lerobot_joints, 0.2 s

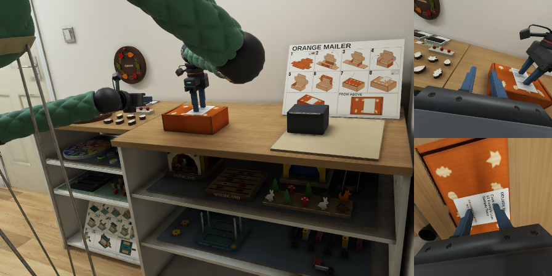R joints 44 24 -60 85 47 -90 -45, 798 -81 85, 3 0 -100, 100 6 3, 47. L joints 2 22 -42 111 -52 -55 73, 681 86 137, 97 9 -21, 10 -100 2, 31. Torso joints 916. Base. Camera -277 -783 400, 80 51 -33, 50 -86 -9
{"right_j1.pos": 43.6, "right_j2.pos": 24.5, "right_j3.pos": -60.3, "right_j4.pos": 84.7, "right_j5.pos": 46.9, "right_j6.pos": -89.7, "right_j7.pos": -45.2, "right_grip.pos": 42, "left_j1.pos": 2.2, "left_j2.pos": 21.7, "left_j3.pos": -42.2, "left_j4.pos": 110.9, "left_j5.pos": -52.3, "left_j6.pos": -54.6, "left_j7.pos": 73.2, "left_grip.pos": 28, "t1.pos": 916.5, "forward.pos": 0.0, "left.pos": 0.0, "turn_left.pos": 0.0}

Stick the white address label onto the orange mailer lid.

{"right_j1.pos": 43.9, "right_j2.pos": 24.7, "right_j3.pos": -60.0, "right_j4.pos": 85.2, "right_j5.pos": 47.4, "right_j6.pos": -90.4, "right_j7.pos": -45.1, "right_grip.pos": 78, "left_j1.pos": 2.2, "left_j2.pos": 21.7, "left_j3.pos": -42.2, "left_j4.pos": 111.1, "left_j5.pos": -52.3, "left_j6.pos": -54.7, "left_j7.pos": 73.2, "left_grip.pos": 28, "t1.pos": 916.4, "forward.pos": 0.0, "left.pos": 0.1, "turn_left.pos": 0.0}
